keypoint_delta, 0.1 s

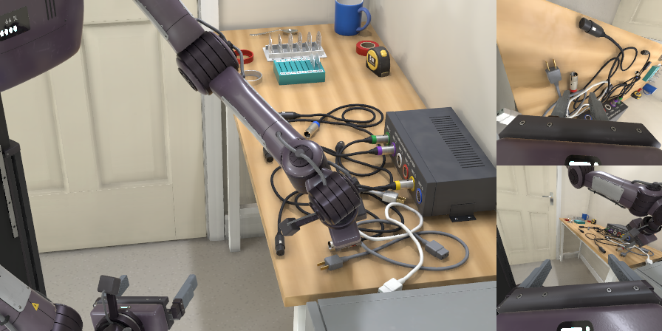R -150 881 998, 28 15 95, 94 -22 -25, 110. L 168 926 1199, 17 77 62, -25 -58 78, 36. Camera 992, 0 55 84, 100 0 0

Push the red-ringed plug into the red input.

R500500500500500500500500500 L506520508503510488496492511
